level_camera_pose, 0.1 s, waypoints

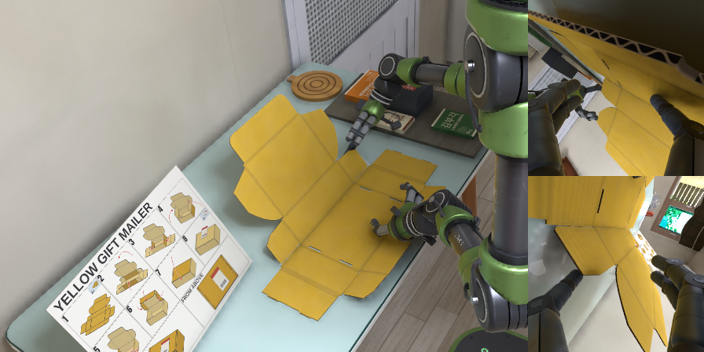R 80 1036 1286, -59 33 -74, 15 -85 -50, 90, tips 0 -53 146, 12 54 147, -12 54 147. L 154 1069 1081, -16 44 88, -77 51 -39, 91, tips 0 55 146, 12 -53 147, -12 -53 147. Base. Camera 1114, -9 65 76, 99 14 0
R520759572441533426515415450090t500500500i500500500m500500500 L538767520484544588423551461091t500500500i500500500m500500500 B500500500

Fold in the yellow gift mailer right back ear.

R522762569441533426515415450073t500508498i500492499m500493499 L538771520487546588426554460110t500520496i500499499m500499499
